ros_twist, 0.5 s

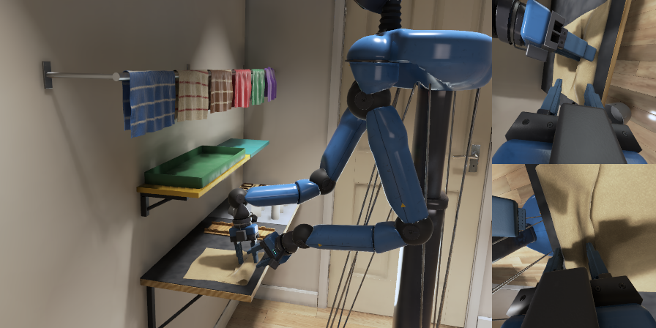R 450 21 789, -21 13 -97, 98 -2 -22, 47. L 404 99 838, 75 -35 -56, -60 1 -80, 45. Base. Camera 106 1441 1468, 24 -95 -22, -97 -25 2

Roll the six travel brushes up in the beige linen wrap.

right_twist: {linear: {x: -0.004, y: 0.012, z: -0.002}, angular: {x: -0.12, y: -0.26, z: 0.01}}
right_gripper: {position: 0.072}
left_twist: {linear: {x: -0.002, y: 0.023, z: -0.004}, angular: {x: 0.00, y: -0.06, z: 0.00}}
left_gripper: {position: 0.045}
cmd_vel: {linear: {x: 0.000, y: 0.000}, angular: {z: 0.000}}
